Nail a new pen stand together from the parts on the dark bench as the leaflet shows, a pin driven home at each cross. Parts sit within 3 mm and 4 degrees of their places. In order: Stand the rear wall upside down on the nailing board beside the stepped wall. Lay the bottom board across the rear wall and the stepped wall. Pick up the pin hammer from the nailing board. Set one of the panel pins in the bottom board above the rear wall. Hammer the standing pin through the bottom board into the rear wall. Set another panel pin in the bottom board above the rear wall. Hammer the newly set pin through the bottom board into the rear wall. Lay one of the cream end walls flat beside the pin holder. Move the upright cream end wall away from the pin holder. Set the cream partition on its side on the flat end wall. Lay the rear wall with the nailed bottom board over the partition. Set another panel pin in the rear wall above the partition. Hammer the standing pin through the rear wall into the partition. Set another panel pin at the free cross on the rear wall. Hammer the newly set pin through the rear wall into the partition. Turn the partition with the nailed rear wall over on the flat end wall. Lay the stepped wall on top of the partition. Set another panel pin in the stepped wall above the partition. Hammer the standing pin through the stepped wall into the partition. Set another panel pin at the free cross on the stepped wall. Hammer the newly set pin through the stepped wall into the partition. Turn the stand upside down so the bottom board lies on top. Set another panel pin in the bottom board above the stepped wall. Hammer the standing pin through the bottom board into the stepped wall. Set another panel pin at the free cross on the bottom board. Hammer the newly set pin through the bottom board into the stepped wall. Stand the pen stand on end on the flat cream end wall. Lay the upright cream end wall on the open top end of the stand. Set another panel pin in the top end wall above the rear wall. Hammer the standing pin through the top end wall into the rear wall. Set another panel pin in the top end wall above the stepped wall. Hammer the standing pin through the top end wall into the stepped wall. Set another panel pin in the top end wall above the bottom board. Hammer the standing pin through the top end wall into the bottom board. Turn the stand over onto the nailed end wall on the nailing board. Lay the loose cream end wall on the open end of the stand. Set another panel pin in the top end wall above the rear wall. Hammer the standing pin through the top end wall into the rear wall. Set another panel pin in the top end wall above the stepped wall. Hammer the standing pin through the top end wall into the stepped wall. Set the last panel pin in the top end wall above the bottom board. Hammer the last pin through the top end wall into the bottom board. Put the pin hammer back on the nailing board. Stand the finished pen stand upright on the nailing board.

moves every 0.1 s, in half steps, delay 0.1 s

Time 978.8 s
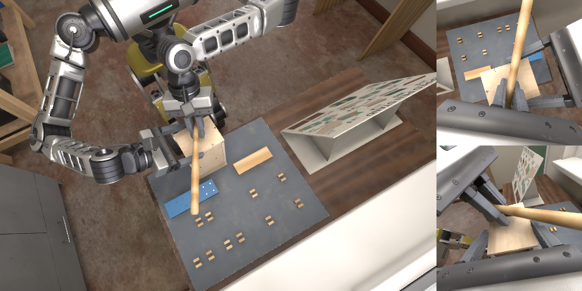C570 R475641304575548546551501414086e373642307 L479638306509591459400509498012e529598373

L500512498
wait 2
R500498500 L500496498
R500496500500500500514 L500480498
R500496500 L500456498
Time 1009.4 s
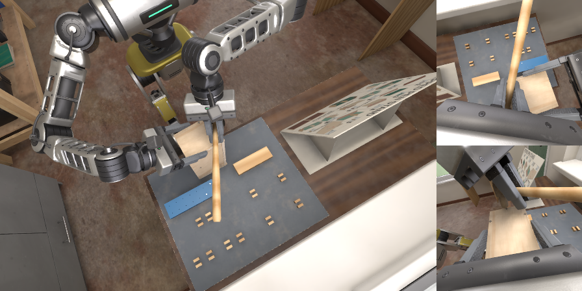C570 R477642305576547545552499414086e374642307 L491636302508590457400507498013e536599377

hold
hold
L500486500
L498466500500500498500
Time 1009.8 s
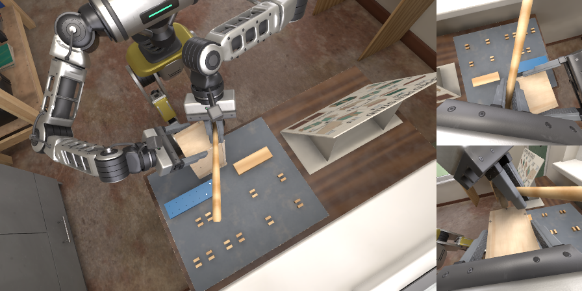C570 R477642305576547545552499414086e374642307 L491636302507590457400507498013e536599377

L496440501
R500502500 L496430501500500498500
L496440503
L498458502
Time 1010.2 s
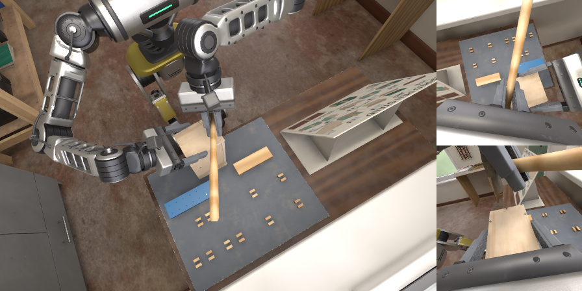C570 R477642305576547545552499414086e374642307 L490624302509589456400508498013e534593377

L500478500
L502510498500500498500
L505612497
L509678496
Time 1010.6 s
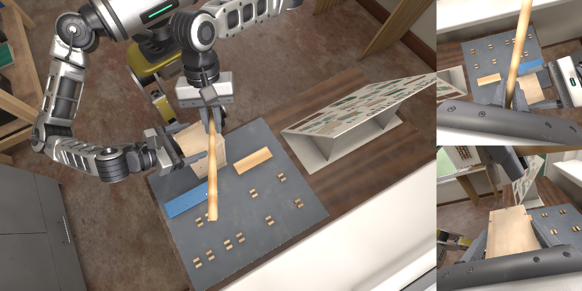C570 R477642305576547545552499414086e374642307 L490623302510589456400509498013e532591377

L504546499
L495414503
L500490490
L504614501
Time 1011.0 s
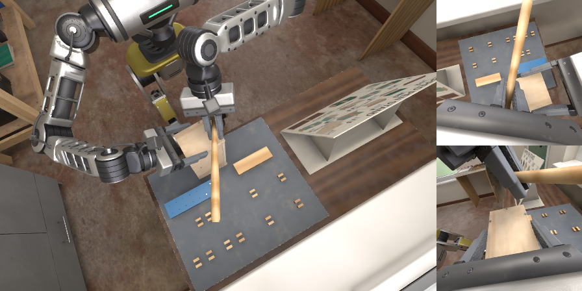C570 R477642305576546546552499414086e374642307 L491626301509589455400509497013e534595377

L504538501
L496416501
L498490490
L502614502
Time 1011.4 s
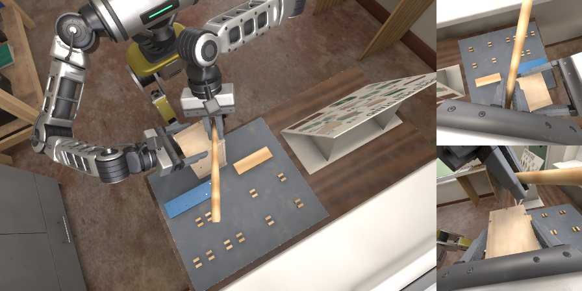C570 R477642305576546546552499414086e374642307 L491627301509589455400509497013e534595377

L504538501
L496398501
L494380493
L493436507
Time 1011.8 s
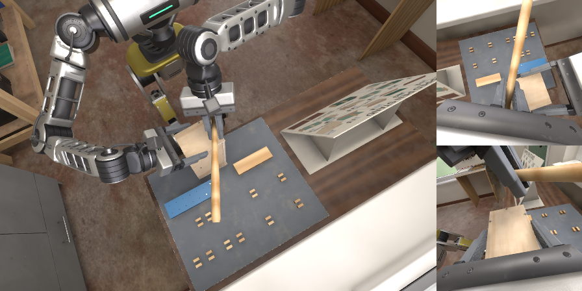C570 R477642305576546546552499414086e374642307 L491623301509589456400509497013e534595377

hold
L502498498
hold
L500516500
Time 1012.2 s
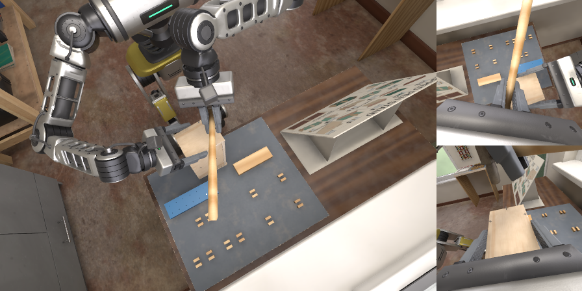C570 R477642305576547545552499414086e374642307 L490621302509589456400509498013e532591377

L507610496
L511676494
L504544497500500500500
L494414501
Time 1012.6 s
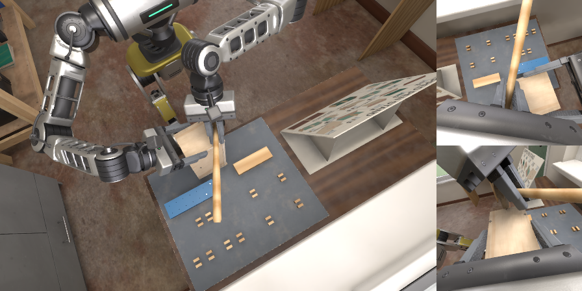C570 R477642306576547545552498414086e374642307 L491636302509590457400509498013e535599377

L500490490
L502616502
L504538501
R500504498500500500500 L499504496
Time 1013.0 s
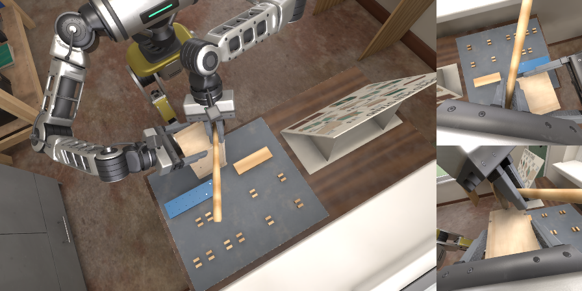C570 R478642305576547545552499414086e374642307 L491636301510589456401510497013e535599377

hold
R502502498 L502502498
hold
hold
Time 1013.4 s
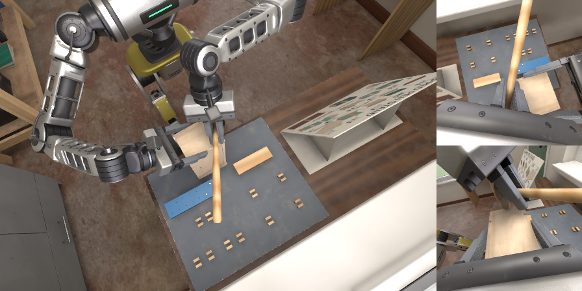C570 R477642305576546545552499414086e374642307 L491636301510589456400510497013e535599377

L500484500
L498464502
L496438503498500498500
L495428503
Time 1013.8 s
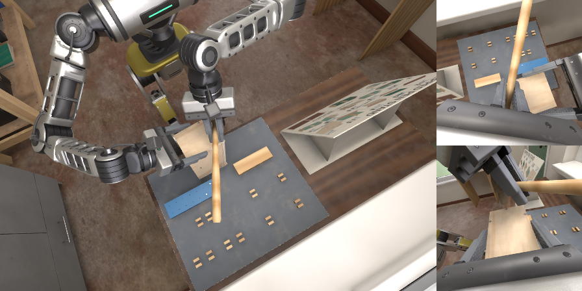C570 R477642305576546546552499414086e374642307 L491631301510589456401510497013e535597377

L496436503
L496454503
L500476502
L502512500
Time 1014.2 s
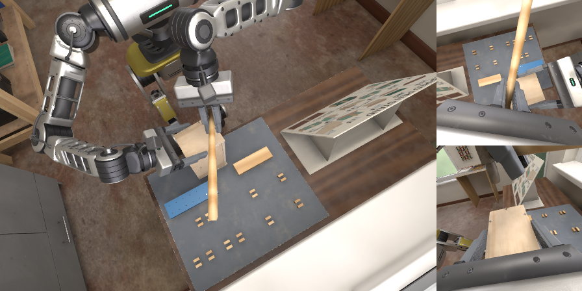C570 R477642305576546546552499414086e374642307 L490620302510589455401510497013e532591377

L507620494
L509690494
L502548500
R500502498500500500500 L499502496
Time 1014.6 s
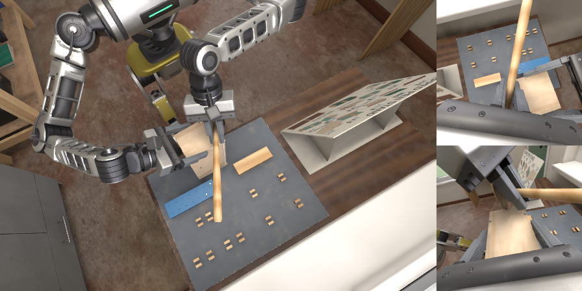C570 R478642305576546546552499414086e374642307 L491635301511589456401510497013e535599377

hold
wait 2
L500502500
L500500500
L500484500
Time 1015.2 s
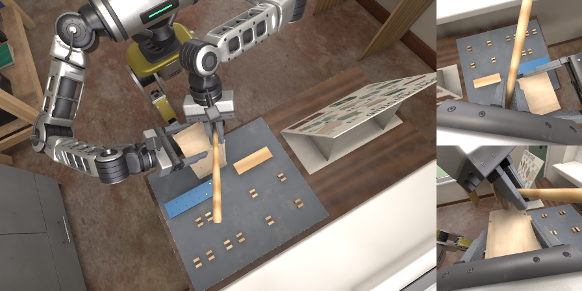C570 R477642305576545546552499415086e374642307 L491636301510589455401510497013e535599377

L498464500
L496440503
L496430503498500500500
L496436503
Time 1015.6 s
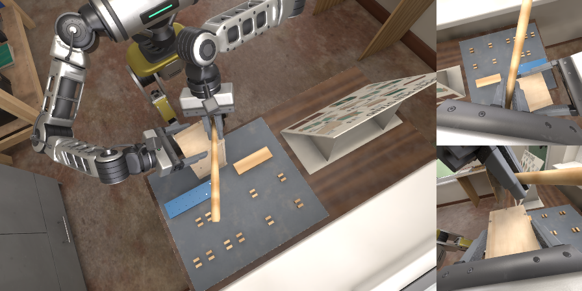C570 R477642305577545546552499415086e374642307 L491627302510589455401510497013e534596377

L496454503
L498474500
L502504500
L507606496
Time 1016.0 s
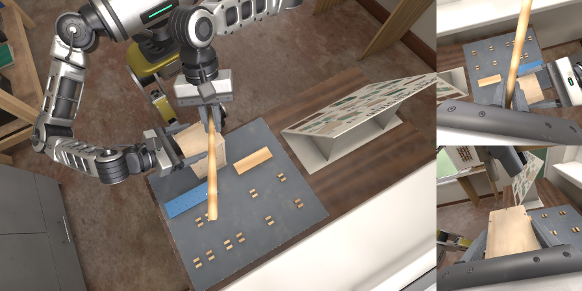C570 R477642305577545546552499415086e374642307 L490619302510588455401510497013e532591377

L511696494
L504570499
R500502498500500500500 L500500498
hold
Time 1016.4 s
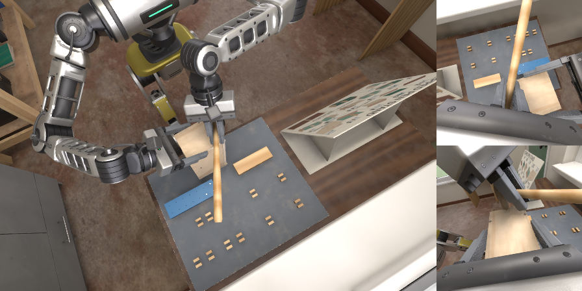C570 R477642305577545546552499415086e374642307 L491636301510589455401510497013e535599377

L502502498498500500500
hold
hold
L497500496
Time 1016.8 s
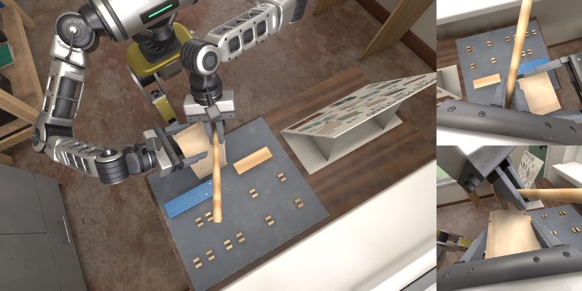C570 R477642305577545546552499415086e374642308 L491636301510588454401510497013e535599377

L497500495500502500500
L497506495
L498512498
L498512498
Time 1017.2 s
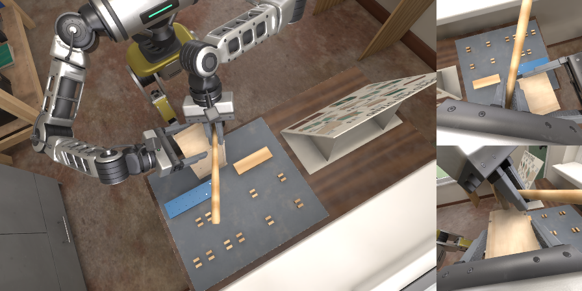C570 R477642305577545546552499415086e374642308 L491636301510589455401510498013e535599377

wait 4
L500514498
L502520498
L504528497
L503538495
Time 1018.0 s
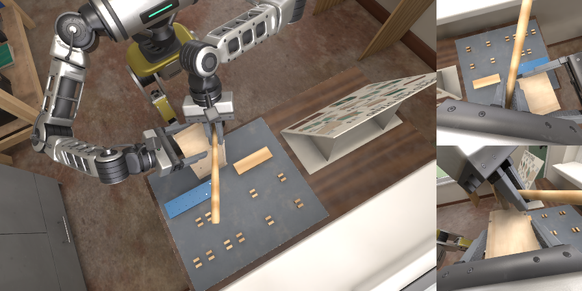C570 R477642305577545546552499415086e374642308 L491636301510589455401510498013e535599377

L503546495
L503552493
L505552493
R501500496
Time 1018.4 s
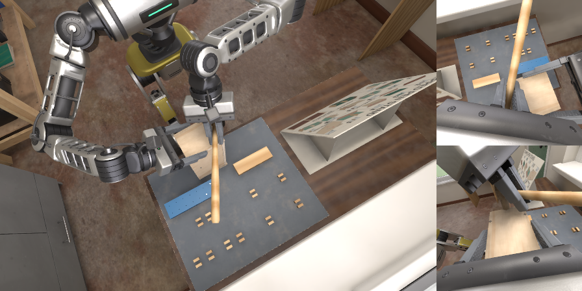C570 R477642305576546545552498414086e374642307 L491637301509589456400510498013e535600376

hold
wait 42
L505548493
L503536493
L503524493
